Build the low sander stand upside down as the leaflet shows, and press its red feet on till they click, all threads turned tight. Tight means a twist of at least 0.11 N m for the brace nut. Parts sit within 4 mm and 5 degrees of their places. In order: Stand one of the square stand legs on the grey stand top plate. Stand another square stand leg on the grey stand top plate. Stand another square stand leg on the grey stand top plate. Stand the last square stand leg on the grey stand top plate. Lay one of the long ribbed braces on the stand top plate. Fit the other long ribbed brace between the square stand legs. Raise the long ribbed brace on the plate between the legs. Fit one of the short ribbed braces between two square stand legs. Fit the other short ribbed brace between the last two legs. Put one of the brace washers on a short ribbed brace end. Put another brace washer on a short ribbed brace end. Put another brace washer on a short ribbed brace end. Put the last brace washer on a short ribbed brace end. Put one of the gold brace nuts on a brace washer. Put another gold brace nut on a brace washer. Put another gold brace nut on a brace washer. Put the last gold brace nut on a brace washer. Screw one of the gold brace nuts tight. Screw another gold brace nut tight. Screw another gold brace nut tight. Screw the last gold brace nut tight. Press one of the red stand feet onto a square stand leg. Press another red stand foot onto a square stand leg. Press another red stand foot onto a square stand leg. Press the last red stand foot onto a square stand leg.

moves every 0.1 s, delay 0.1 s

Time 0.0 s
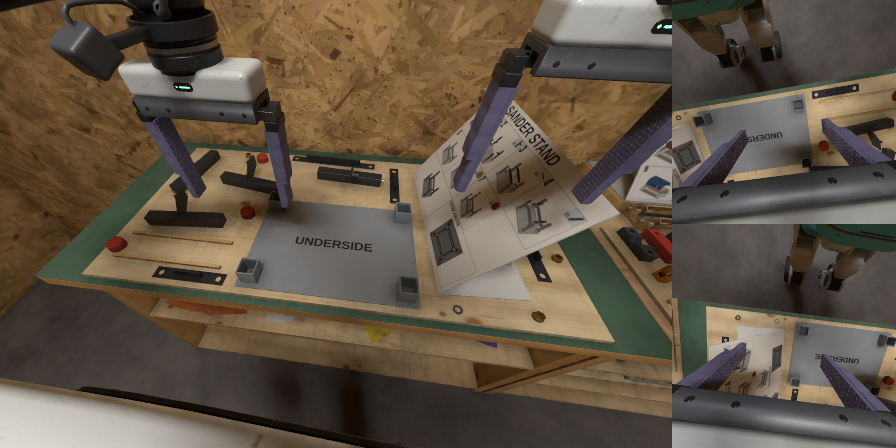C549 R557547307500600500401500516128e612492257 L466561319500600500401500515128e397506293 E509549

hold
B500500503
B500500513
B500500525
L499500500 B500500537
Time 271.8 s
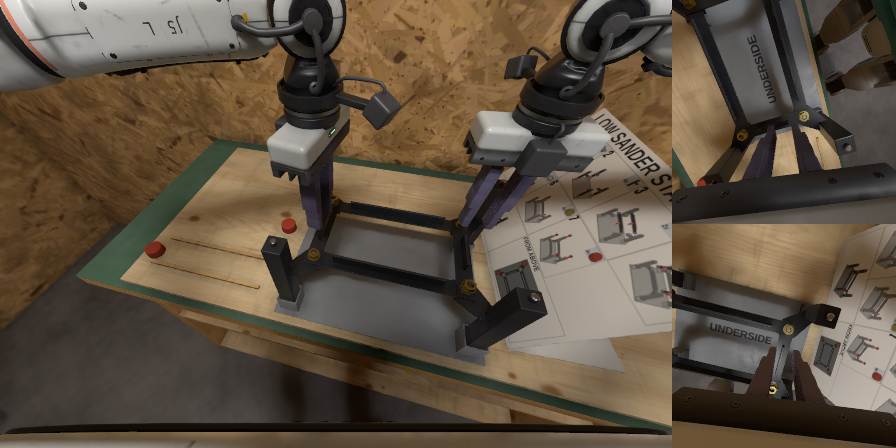C550 R560576316500600500600500494027e619507271 L495576320500600500469500405027e423511299 E500550

R497498490500453500500 L503499512501452500500
R498499489500452500500e503502497 L504499512500453500500e507492499
R498499489499452500500e503501497 L503500512500453500500e508492499
R497500490499453500500e503504498 L503501512501453500500e507494499
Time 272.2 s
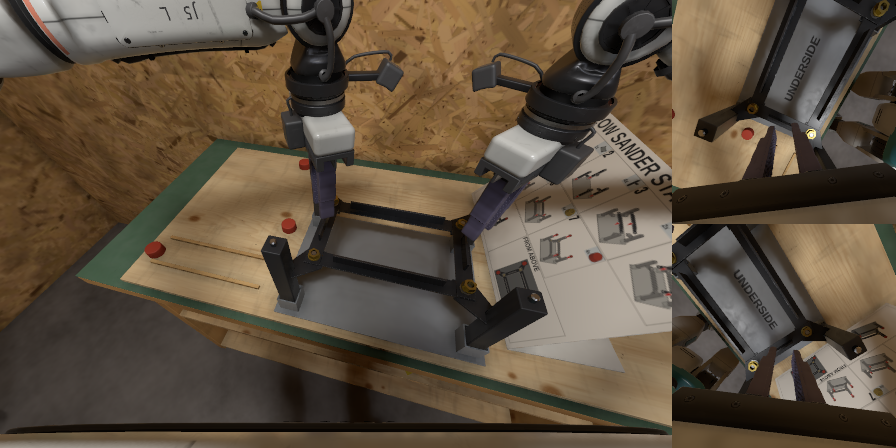C550 R559575312501600500584499555027e621509270 L496575325500600500532500405027e426508299 E500550

R497500490500453500500e503505499 L503501512501453500500e508495499
R497500490500453500500e503504499 L503501512500453500500e508495499
R497501490499453500500e503504499 L504502512500453500500
R497502490499453500500e502505500 L503504512501453500500
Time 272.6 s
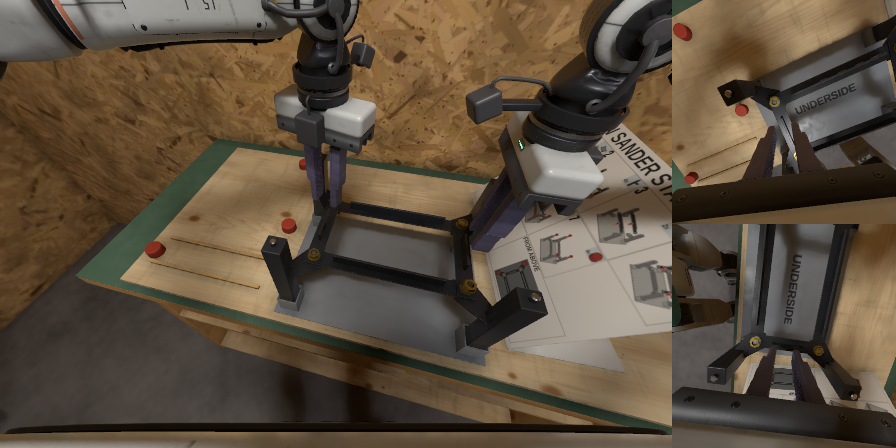C550 R558575308501600500525499597027e622510269 L497575330499600500587500451027e430505298 E500550

R497502489499453500500e503505499 L503505512501453500500
R497502489499453500500e503505499 L503505512500452500500
R497503490500453500500e502504499 L503506512500452500500
R497504490500453500500 L503508512501453500500
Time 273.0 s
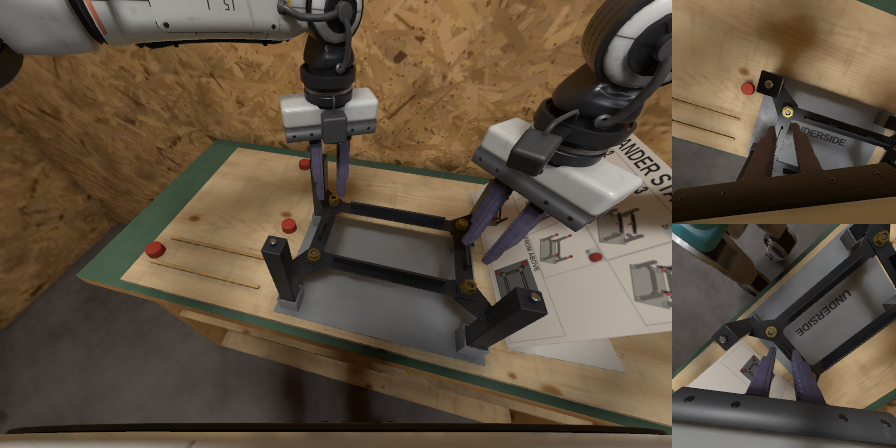C550 R556576302500600500447500585027e623513269 L499577336500600500595501531027e435504299 E500550

R497504490499453500500 L503510510501455500500
R497505490499453500500 L502511508500462500500
R497507490500453500500e503505499 L502510506500472500500
R498508490500452500500e502504499 L501505503500485500500
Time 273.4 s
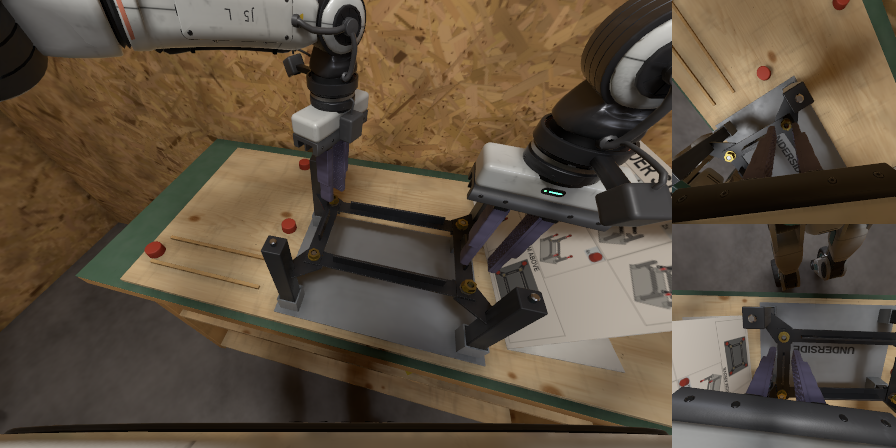C550 R555578298500600500404500528027e624515269 L500582341500600500556500583027e439505299 E500550

R498509491499454500500e502506500
R498510493499462500500e501506501
R498509495500472500500 L500500501
R499505497500485500500
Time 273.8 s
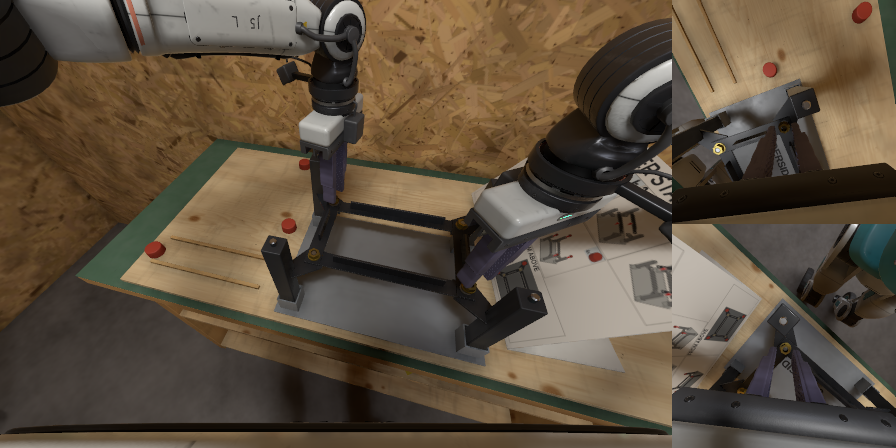C550 R554581294500600500405500468027e624518269 L500583342500600500544500590027e440505299 E500550

hold
hold
R500503500500500500500 L499504499
R501506499501499500500 L499507498500499499500
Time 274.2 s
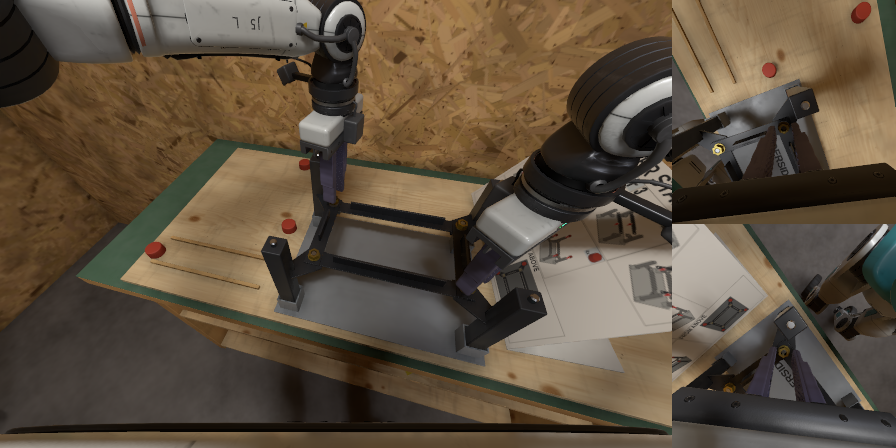C550 R554584293500600500414500450027e624519270 L500583342500600500544500590027e440505299 E500550

R501507499 L499508499
R500507500500499500485 L499507500500500500485
L500505500
hold
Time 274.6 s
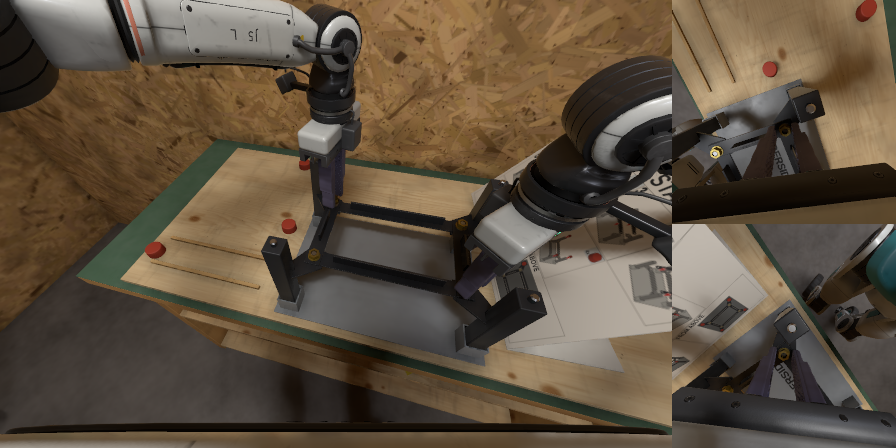C550 R554586293500600500414500448027e625520269 L500587342500600500543500590027e439506300 E500550

hold
hold
hold
R500500500500504500494 L500500499500503500494
R500500500500525500500 L500500499500523500500
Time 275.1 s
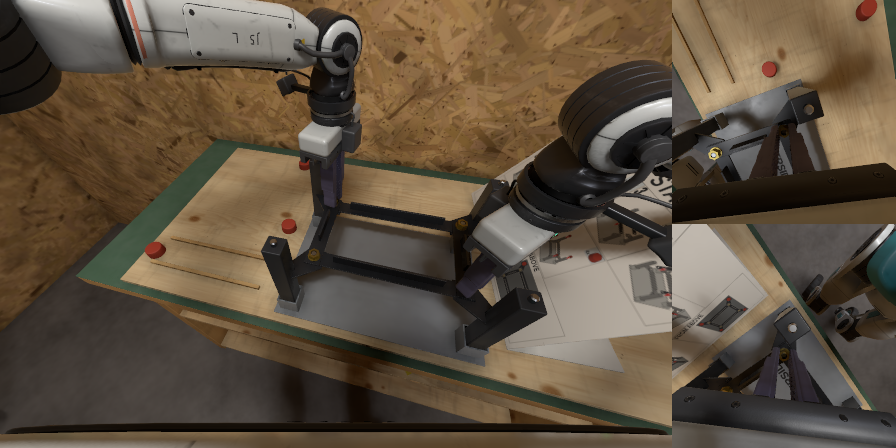C550 R554587293500600500414500448016e625520269 L500587342500600500544500590017e439507300 E500550

R500500500500546501500 L500500499500544500500
R500501500500555501500e501496497 L500500499500553500500
R500501500500556500500 L500500499500554500500
R500501500500556500500 L500500499500554500500
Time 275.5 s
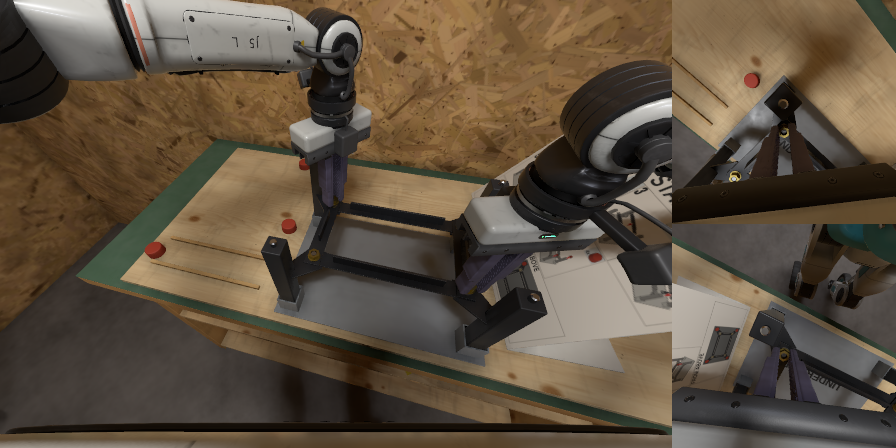C550 R554587293500600500400500493016e625519269 L500587342500600500578500562016e438509300 E500550

R500501499500557500500e500496499 L500500499500555500500
R500501499500557501500 L500500499500555500500
R500501499500557501500 L500500499500555500500
R500501499500557500500e500495499 L500500499499555500500
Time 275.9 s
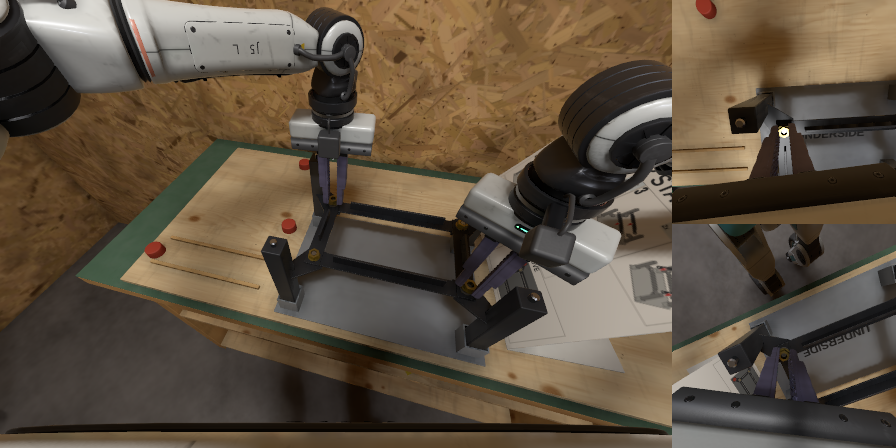C550 R554587293500600500431500572016e625518269 L500587342500600501599501484016e437512301 E500550

R500501499500557500500 L500500499499555500500
R500501499500557500500 L500500499499555500500
R500501499500556501500e500496498 L500500500499554500500e498504500
R500501499500556501500 L500500500499554500500
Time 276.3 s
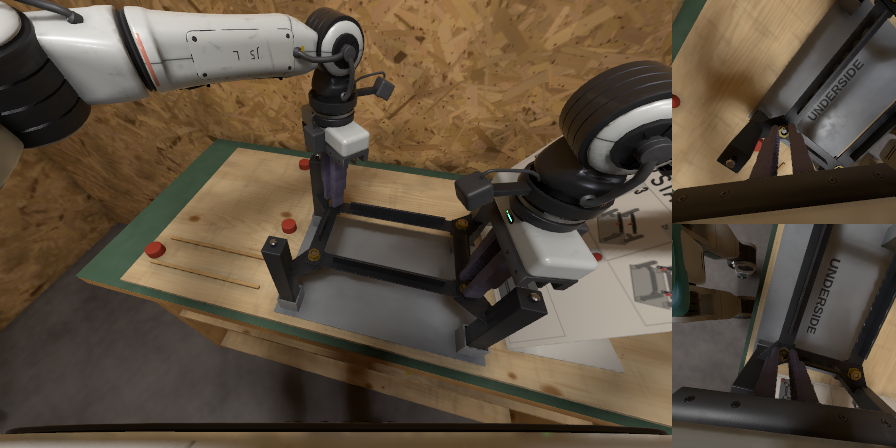C550 R554587293500600501522499598016e624516269 L500587342500600501545501411016e436515302 E500550

R500501499500557501500 L499500500500554500500
R500501500499557500500e499495500 L499500500500554500500
R500501500499557500500 L500500500500554500500
R500501499500557500500 L500500500499554500500
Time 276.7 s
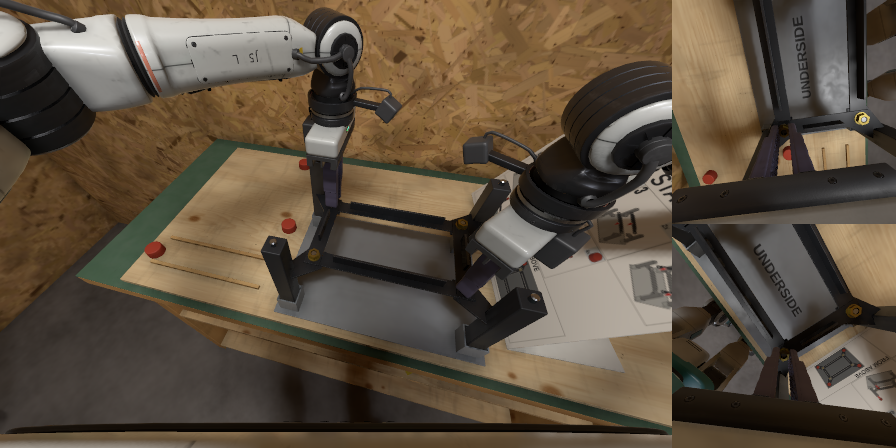C550 R554587293500600500589500546016e624514268 L500587342500600501464501407016e436517303 E500550

R500501499500557500500e500496499 L500500500499554500500
R500501500500557501500 L500501500500554500500
R500501500500556501500 L500501500500554500500
R500501500500556500500e499494499 L500501500500554500500
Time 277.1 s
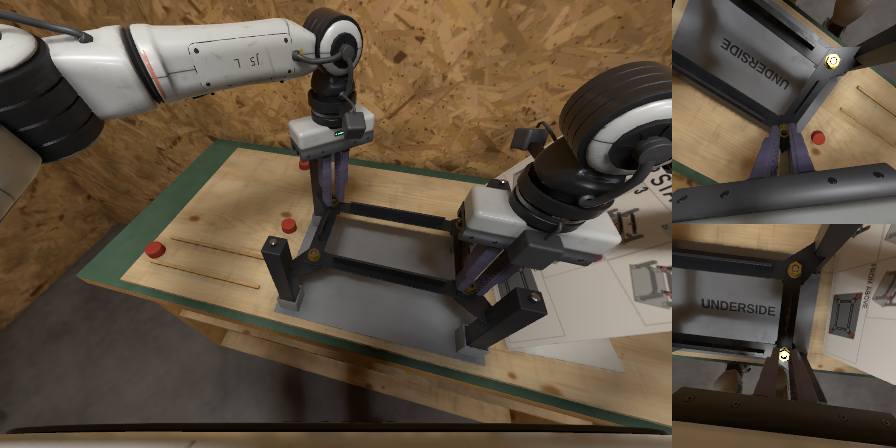C550 R554587293500600501592500462016e624513268 L500587342500600500407500463016e436520303 E500550

R500501500499557500500 L500500500500555500500
R500501500500557501500 L500501500500555500500
R500500499500553501500e500494498 L500500500500550500500e500500499
R500500499500533500500 L500500500500531500500
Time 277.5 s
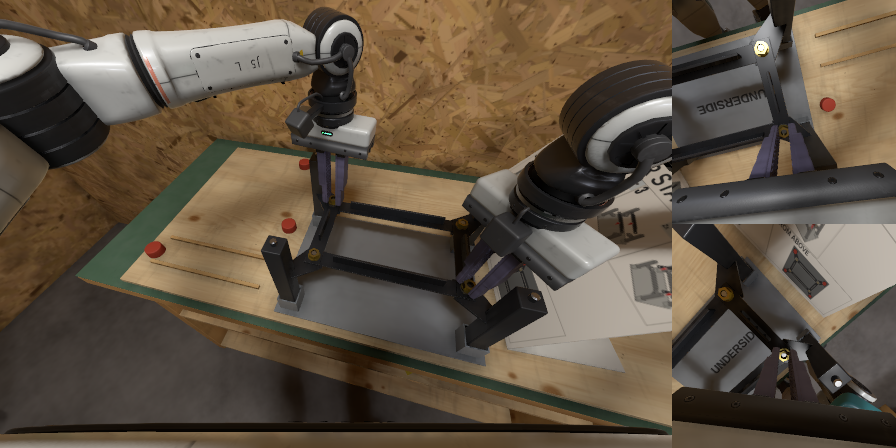C550 R554587293500600500530500405016e624511267 L500587342500600500410500544016e436521303 E500550

hold
hold
R500500500499500500500 L500500500500500499500
hold
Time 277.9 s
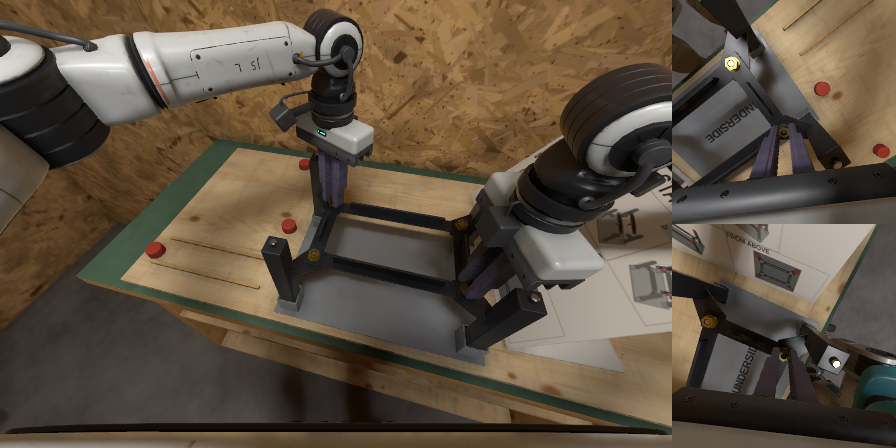C550 R554587293500600501502501400016e623509267 L500587342500600500426499567016e435521303 E500550

hold
R500500500500500500511 L500500500500500500511
hold
hold
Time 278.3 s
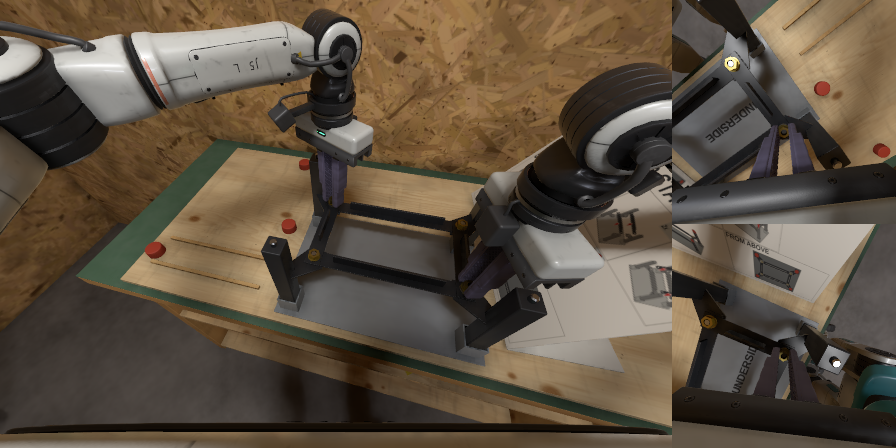C550 R554587293500600500502500400018e623509267 L500587342500600501426500567016e435521303 E500550

hold
hold
hold
R500500500500496500500 L500500500500496500500
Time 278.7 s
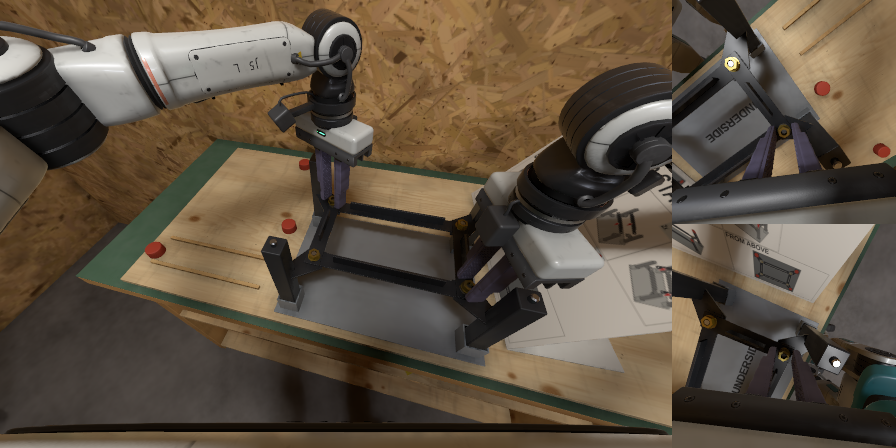C550 R554587293500600500502500400027e623509267 L500587342500600501426500567027e435521303 E500550

R500500500500476500500 L501500500499476500500
R500500500500454500500 L501500500499454500500
R500501500500445500500 L500500500499445500500
R500501500500444500500e501503500 L500500500500444500500
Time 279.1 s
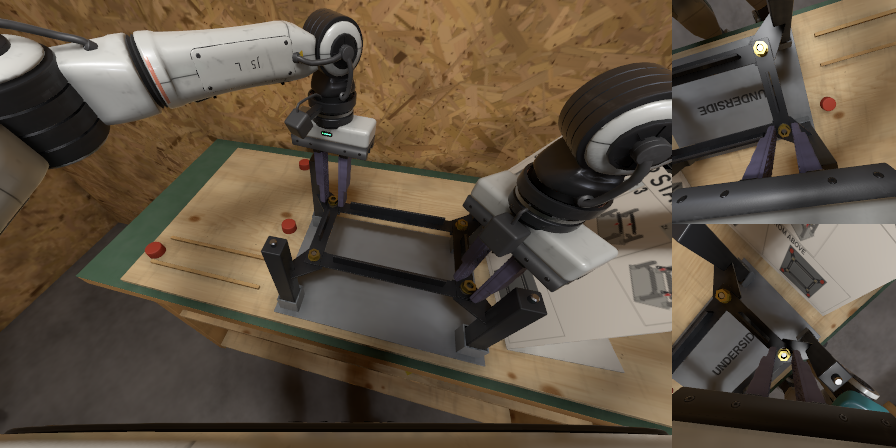C550 R554587293500600500537500407027e624511267 L500587342500600500407500536027e436521303 E500550

R500500500500443500500 L500500500500443500500
R500499500500443500500 L500500500500443500500
R500500500500443500500 L500500500500443500500e503493500
R500501500500443500500 L501500500499443500500
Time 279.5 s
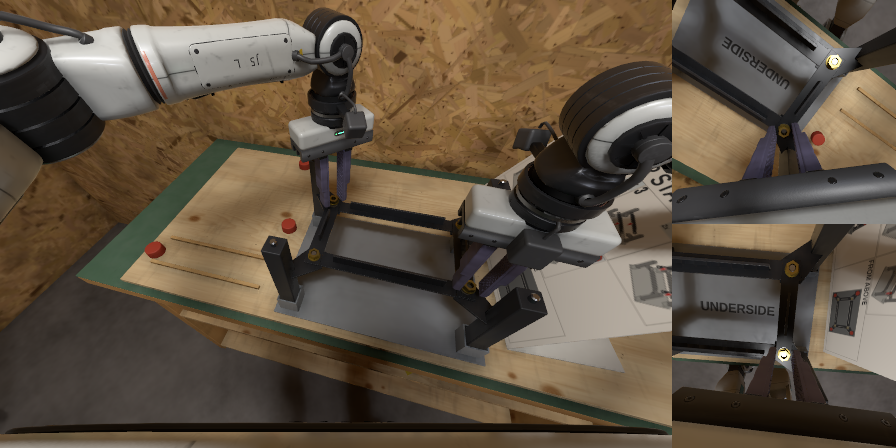C550 R554587293500600500598500479027e624513268 L500587342500600500418500443027e436520303 E500550

R500500500500444500500e501502500 L500499500500444500500
R500500500500444500500 L500500499500444500500
R500500500500443500500 L500500500500443500500
R500500500500443500500e501502500 L500500500500443500500
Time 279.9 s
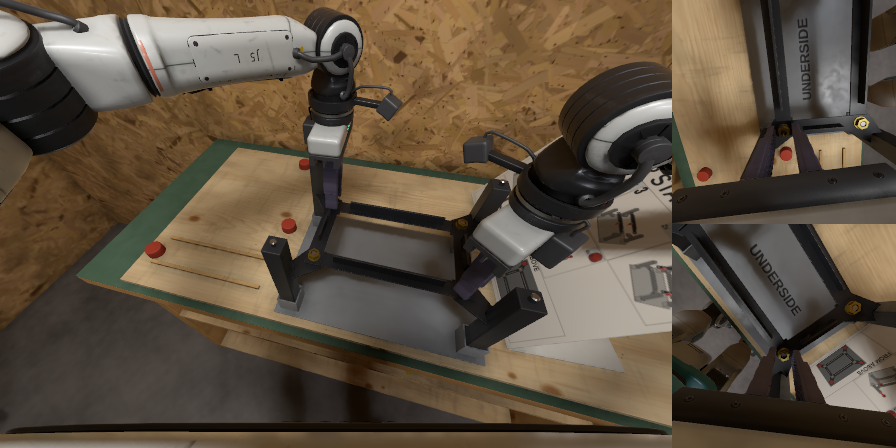C550 R554587293500600500579500561027e624515268 L500587342500600500491500400027e436517303 E500550

R500500500500443500500 L500500500500443500500
R500500500500443500500 L500500500500443500500
R500500500500443500500 L500500500500444500500e502491498
R500500500500443500500 L501500500500444500500
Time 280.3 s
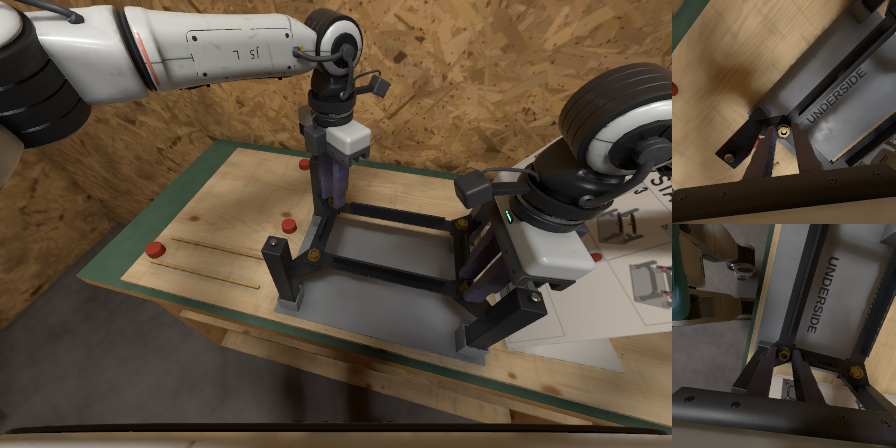C550 R554587293500600500514500599027e625517268 L500587342500600500563500422027e437515302 E500550

R500500499500444500500e500501500 L500500500500443500500
R500500500500444500500 L499500500500443500500
R500500500500443500500 L500500500499443500500
R500500500500443500500 L500500500499443500500
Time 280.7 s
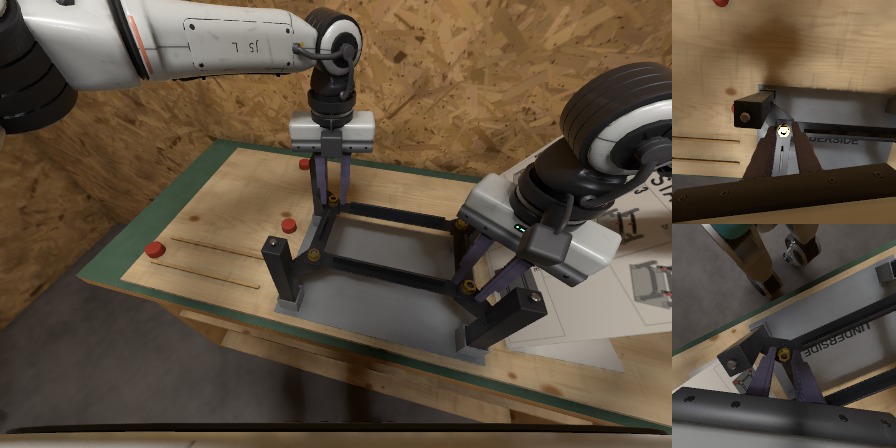C550 R554587293500600500426500567027e625518269 L500587341500600500600500508027e437511301 E500550

R500500500500443500500e499502501 L500499500500443501500
R500500500500443499500 L500500500500444501500
R500500500500444500500 L500500500500444500500
R500501500500448500485e501502500 L500500500500447500485
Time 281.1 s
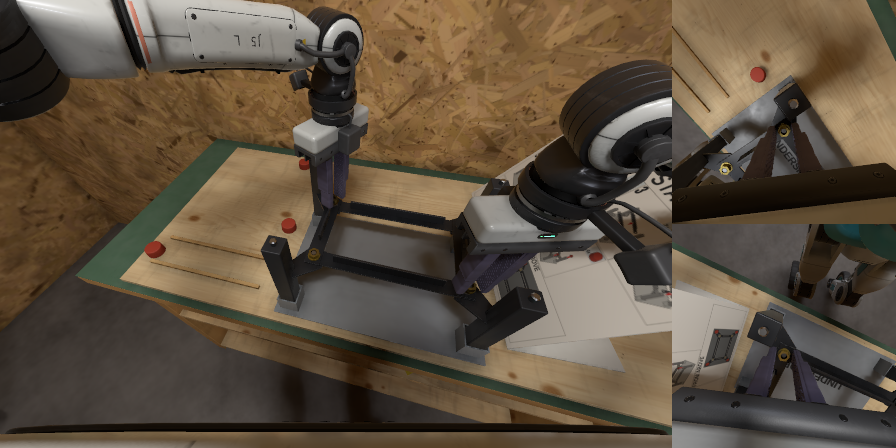C550 R554587293500600500401500486027e625519269 L500587342500600500558500582027e439508300 E500550

R500500500500467500500 L500500500500467500500
R500500500 L500500500500489500500
hold
hold
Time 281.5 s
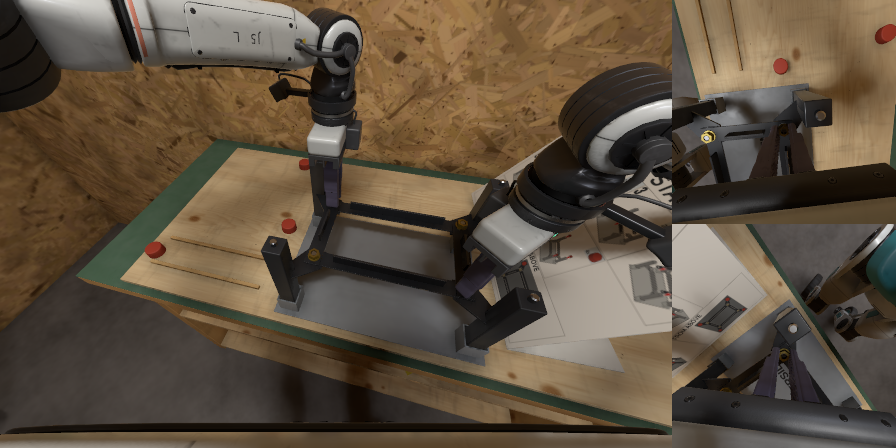C550 R554587293500600500414500449017e625520269 L500587342500600500521500598017e439506300 E500550

hold
R500500500500504500494 L500500500500504500494
R500500500500524500500 L500501500500523500500
R500501500500546500500 L500501500500543500500
R500501500500555500500e500497499 L500501500500552500500
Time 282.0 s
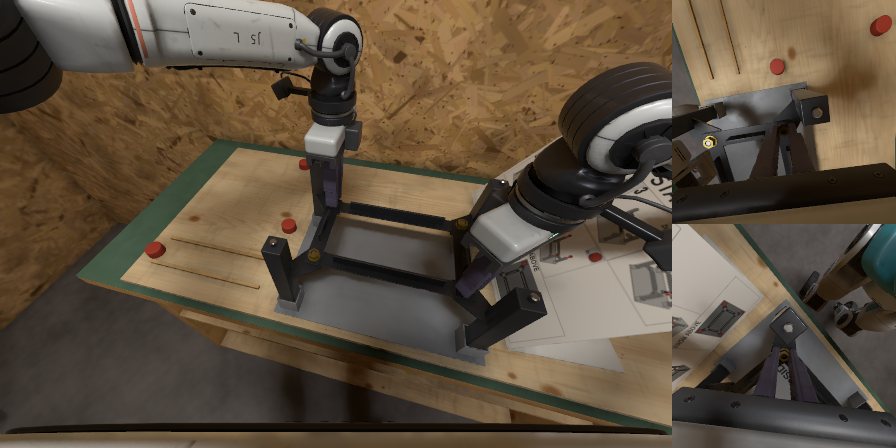C550 R554587293500600500407500463016e625520269 L500587342500600500536500593016e439507300 E500550

R500501500500557500500 L500501500500553500500
R500501500500557500500e499495499 L500501501500553500500e498505501
R500501500500557500500 L500501501500553499500
R500501500499557500500 L500501500500553499500
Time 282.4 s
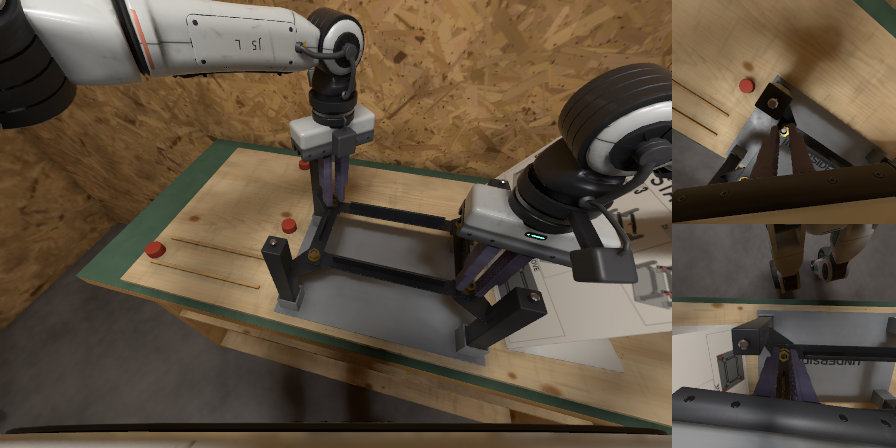C550 R554587293500600500407500537016e625519269 L500587341500600500587501548016e438510301 E500550

R500501500499557501500e499496499 L500501500500553499500
R500501500500557501500 L500501500500554499500
R500501499500557500500 L501501500500554499500
R500501499500557500500 L501501500500553499500
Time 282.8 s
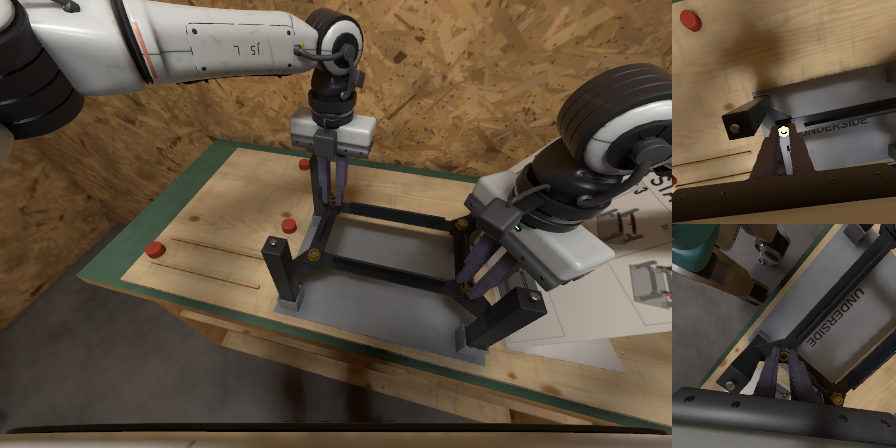C550 R554587293500600500479500598016e625517269 L500587342500600500591500459016e437513302 E500550

R500501499500557500500e501495498 L501501500500553499500
R500501499500557501500 L501501500500553500500
R500501500500557501500 L501501500500553500500
R500501500499557501500e499495499 L501501500499554500500
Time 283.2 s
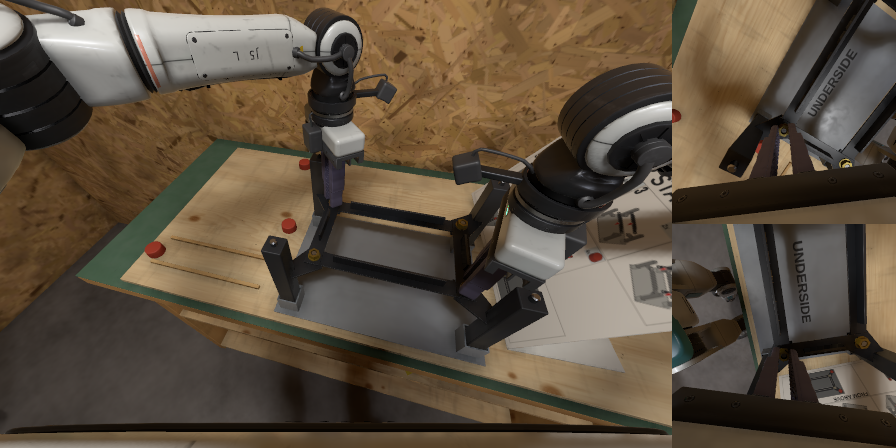C550 R554587293500600501553499585016e625516268 L500587342500600500542500409016e436516302 E500550

R500501500499558500500 L501501500499554499500
R500501499500558500500 L501501499500553499500
R500501499500557500500e501496498 L500501499500553499500
R500501500500557501500 L500501499500553500500
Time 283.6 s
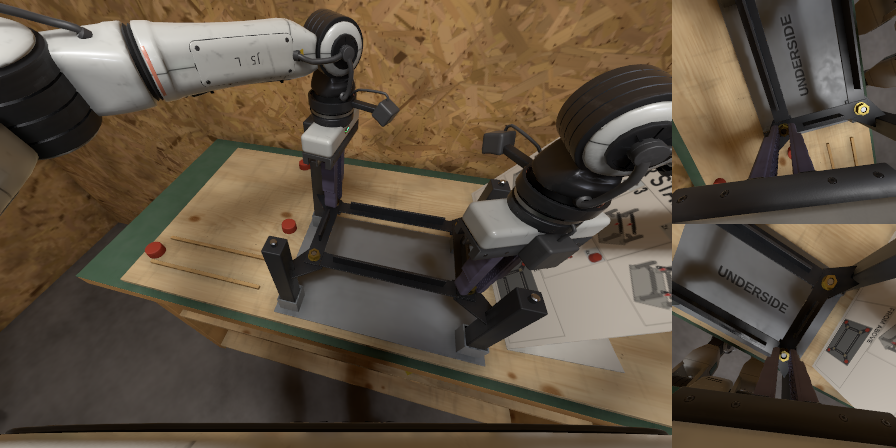C550 R554587293500600500599500513016e624514268 L500587342500600500463500407016e436518303 E500550

R500501500500557501500 L500501500499553500500
R500501500500557500500e499495499 L500501500499554500500e501501500
R500501500500557500500 L500501500500554500500
R500501500500557500500 L500501499500553500500
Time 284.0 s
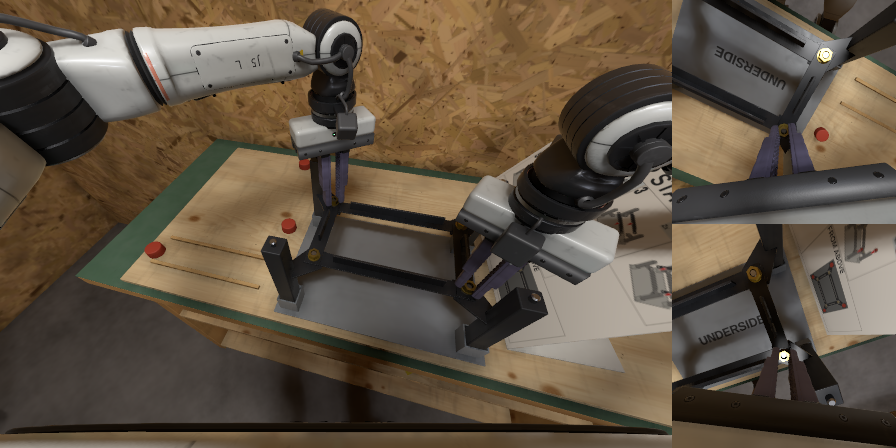C550 R554587293500600500566500425016e624512267 L500587342500600499403500474016e436520303 E500550

R500501500500553501500e499494498 L500501499500553500500
R500501500500533501500 L500501499500553500500
R500501499500511500500 L499501500500550499500
L499501500500531500500
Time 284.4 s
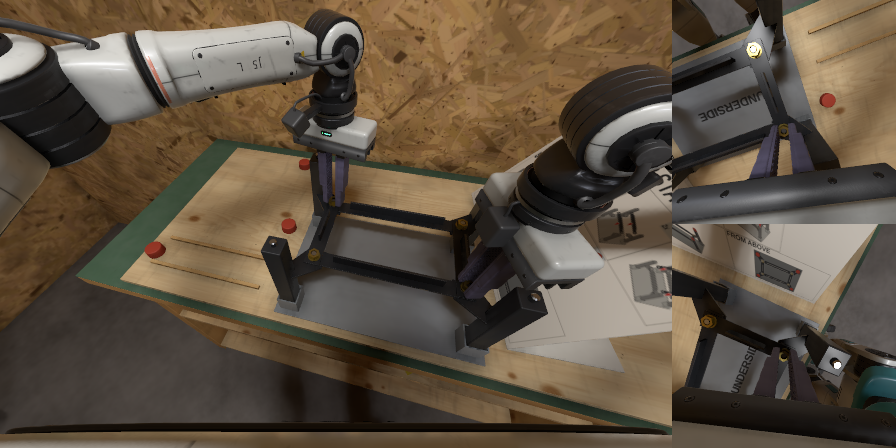C550 R554587293500600500503500400016e624510267 L500587342500600500410500543016e436521303 E500550

L499501500500510500500
R500501500
hold
R500501500499500500511 L500501500500500500511
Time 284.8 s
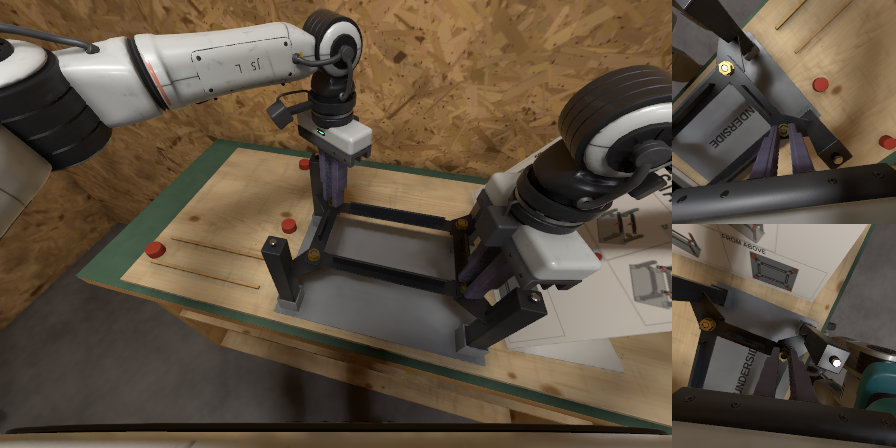C550 R554587293500600500498500400016e623509267 L500587342500600500432500574016e436522303 E500550

hold
hold
hold
hold
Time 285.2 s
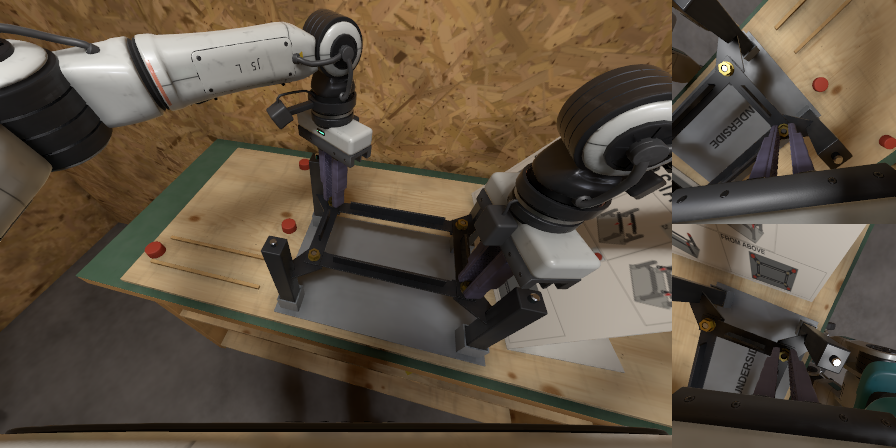C550 R554587293500600500498500400020e623509267 L500587342500600500433500574020e436522303 E500550

L500500500
R500499500500495500500 L500499500500495500500
R500499500500475500500 L500499500500475500500
R500500500500454501500 L499500500500454501500
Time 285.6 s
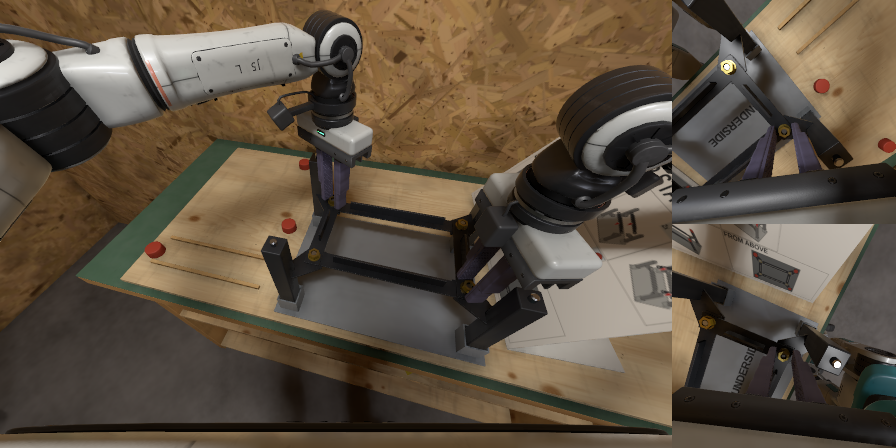C550 R554587293500600500506500400027e623510267 L500588341500600500427500568027e436522303 E500550

R500501500500445501500 L499500500500445501500
R500500500500444500500e501503501 L500499500500444500500
R500500500500444500500 L500499500500444500500
R499499501500443500500 L500500500500443500500
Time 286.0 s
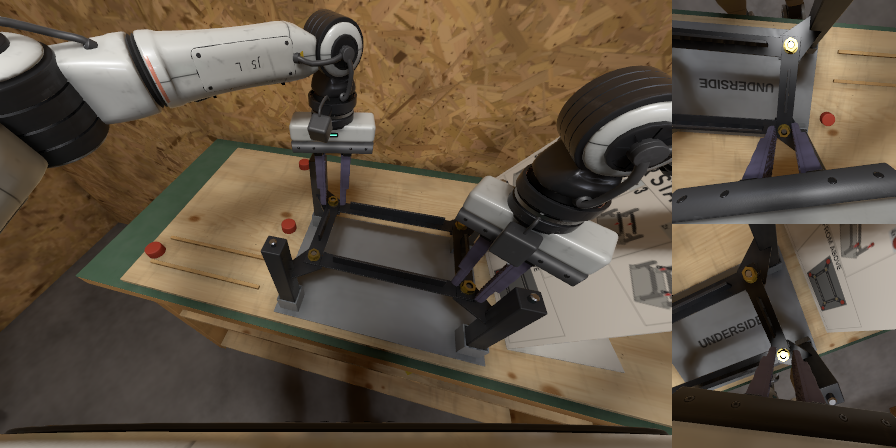C550 R554588293500600499578500437027e624512268 L500587341500600500400500492027e436521303 E500550

R500500500500443500500e500503501 L501501500500443500500e501494499
R500500500500443501500 L500500500500443500500
R500500500500443501500 L500499500500443500500
R500500500500444500500e501503501 L500500500500444500500
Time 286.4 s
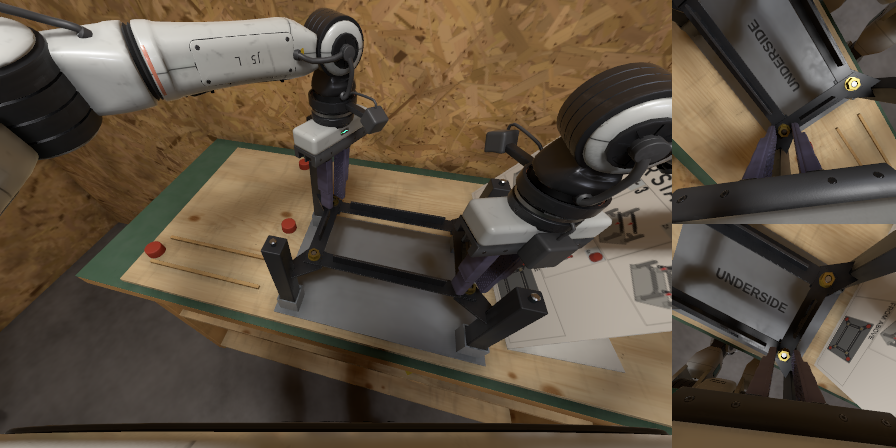C550 R554587293500600499598501520027e624514268 L500587342500600500442500418027e436518303 E500550

R500500500501443500500 L500501500500444500500
R500500500500443500500 L500500500500443500500
R500501500500443500500e502503500 L500500500500443500500
R500500500500443501500 L500500500500443500500
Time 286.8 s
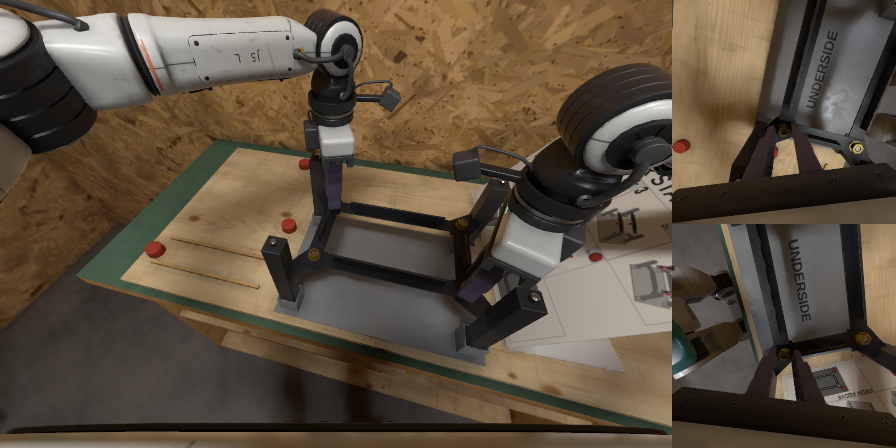C550 R554587293500600499548500588027e624516269 L500587342500600499525500403027e436517302 E500550

R500500500500444501500 L500500500500443500500
R500500500500444500500e500503501 L500500500500444500500e502491498
R500500500500443500500 L501500500500444501500
R500500500500443500500 L500500500500443501500
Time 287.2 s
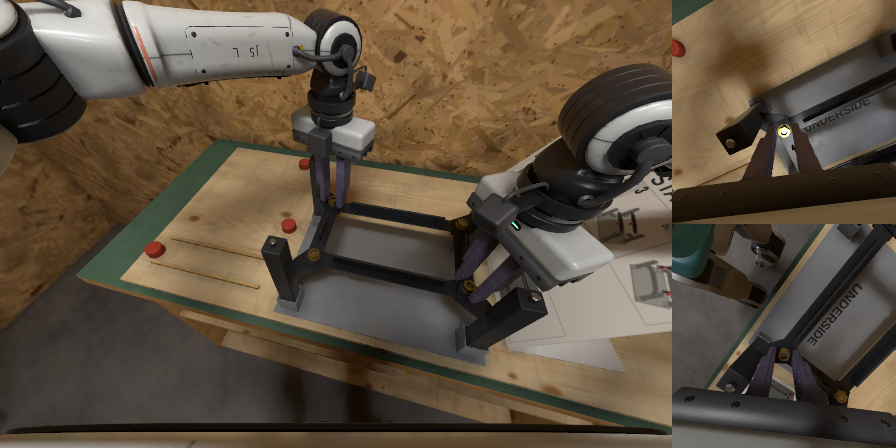C550 R554587293500600500464500593027e625518268 L500587342500600499590500457027e437514302 E500550

R500500500500443500500e500502501 L500500500500443500500
R500500500500443500500 L500500500500443500500
R500500500500444500500 L499500500500443500500
R500500500500444500500e500502501 L500499500500443500500
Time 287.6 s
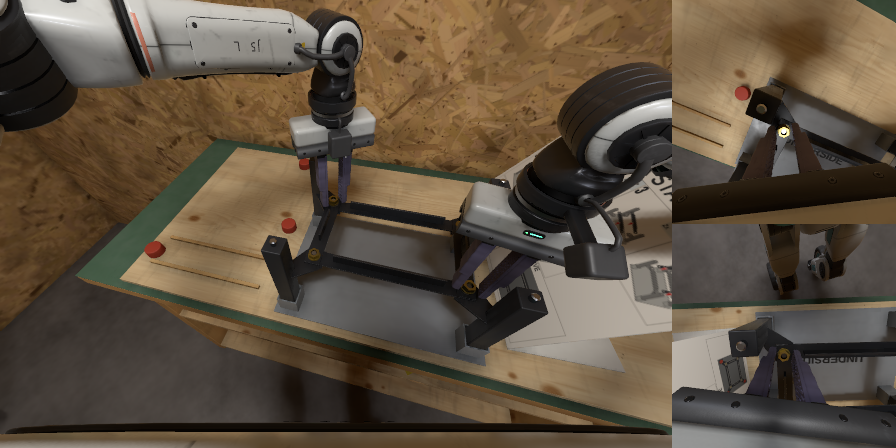C550 R554587293500600499405500532027e625519269 L500587342500600499591500542027e438511301 E500550

R500500500500443500500 L500500500500444501500
R500500500500447500485 L500500500500448501485
R500501500500467500500 L500500500500467500500
hold
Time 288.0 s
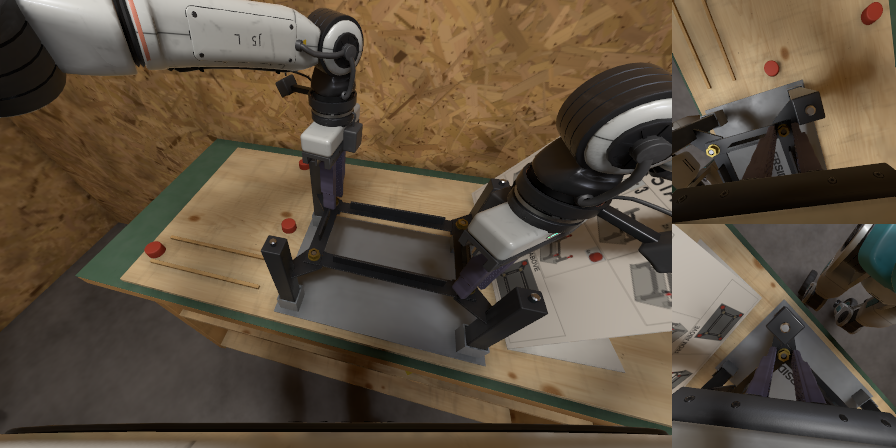C550 R554587293500600499411500455027e625521269 L500587342500600500534500594027e439507300 E500550

L500500500
L500500500500500500500
hold
R500500500500504500500 L500500500500504500494
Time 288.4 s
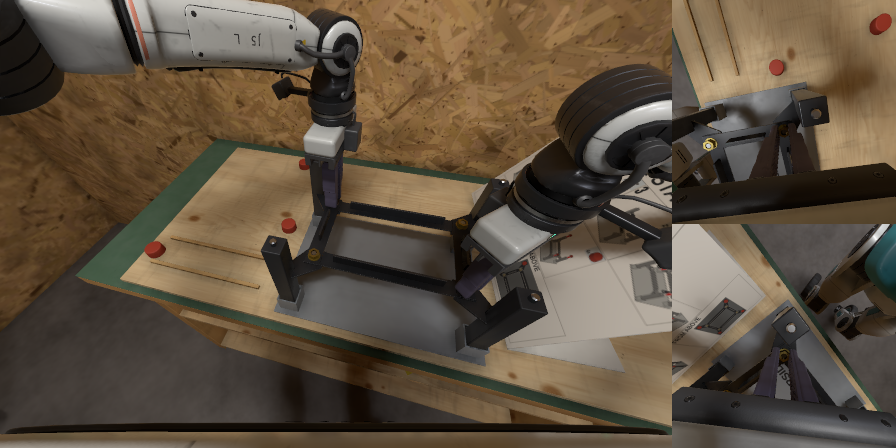C550 R554587293500600499413500451016e625521270 L500587342500600500530500595017e439507300 E500550

R500500500500524500494e500496499 L500500500500524500500
R500500500500545500500 L500500500500546500500
R500500500500555500500 L500500500500555500500
R500500500500557500500e501495498 L500501500500556499500
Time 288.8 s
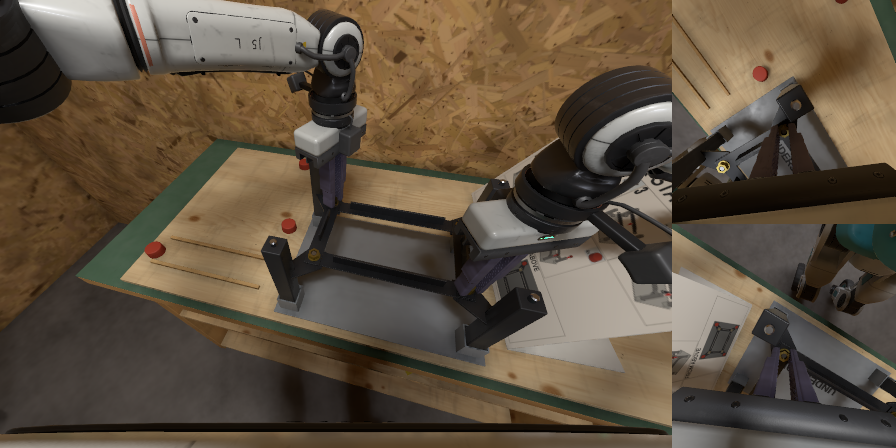C550 R554588293500600500401500485016e625520269 L500587342499600500562501578016e439509300 E500550

R500500500500557500500 L500501500500557499500
R500500500500556500500 L500501499500557500500
R500500500499556500500 L500501500500557500500
R500500500499557500500e500495498 L500501500499557499500e499504502
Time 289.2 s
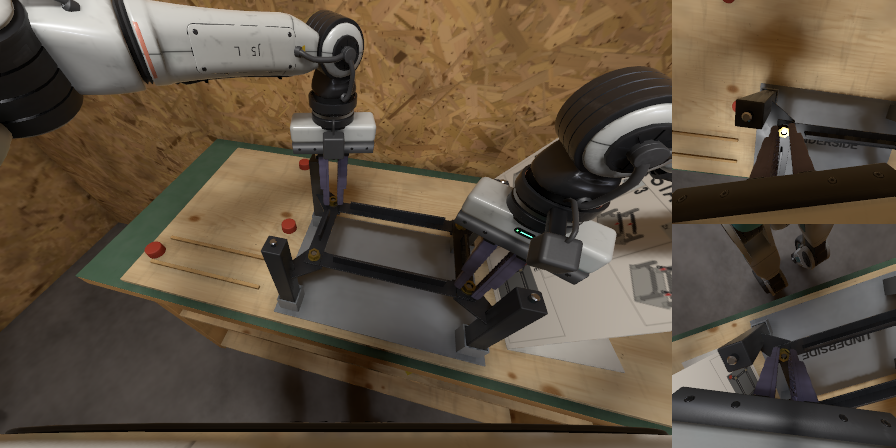C550 R554588293500600500432500574016e625519269 L500588342499600500600501492016e437512301 E500550

R500500500500557500500 L500501500499556499500
R500500500500557500500 L500500500500556500500
R500500499500557500500e500495498 L500500500500557500500
R500500499500557500500 L500500500500557499500
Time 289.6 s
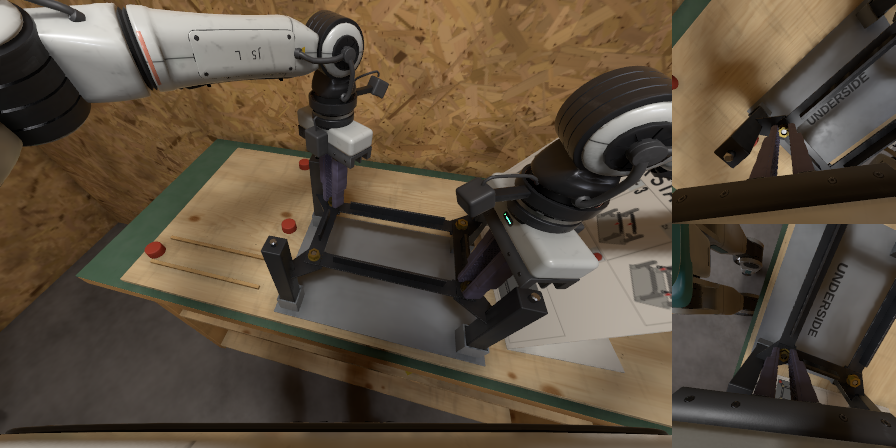C550 R554588293500600499514501599016e625518269 L500588342499600500558500419016e437514302 E500550

R500500499500557500500 L500500500499556499500
R500500500499557500500 L500500500499557500500
R500500500499556500500e500495499 L500501499500557500500
R500500500500556500500 L500501499500557500500
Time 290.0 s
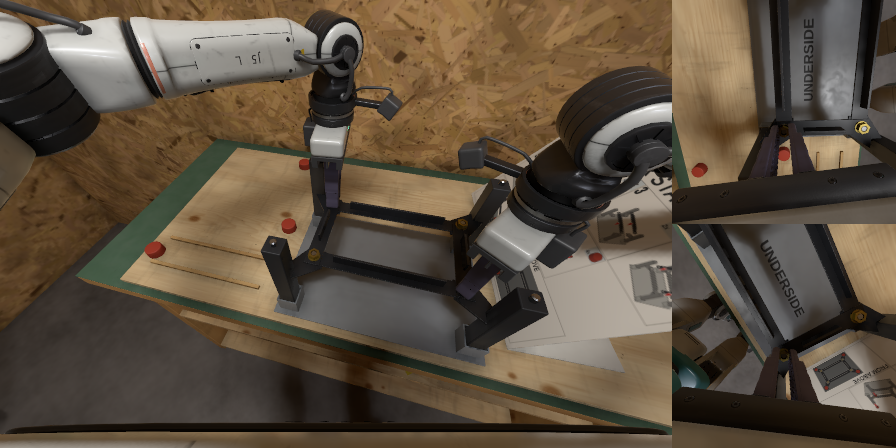C550 R554588293500600499585500553016e625516268 L500588342499600500475500403016e436517303 E500550

R499500500500557500500 L500501500499557500500
R499500500500557500500e499494499 L500500500499556500500
R499500500500557500500 L500500500500556499500
R500500500500557500500 L500501500500557499500
